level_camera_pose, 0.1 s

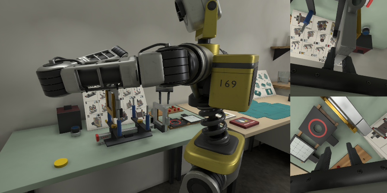R 124 308 1071, 0 100 0, -99 0 12, 40. L -167 162 820, -29 76 58, -89 0 -45, 18. Base. Camera 450, 0 24 97, 100 1 0
R531577518500600500401500512040 L458541455471576558411500455018 B500500500

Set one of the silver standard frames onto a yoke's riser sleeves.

L458541455472576558410500456000
